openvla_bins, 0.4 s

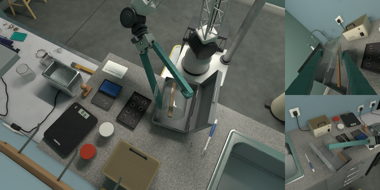R 139 21 868, 44 89 -8, -64 38 66, 119. Camera 933, -3 -43 -90

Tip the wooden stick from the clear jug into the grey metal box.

131 108 125 95 123 132 139
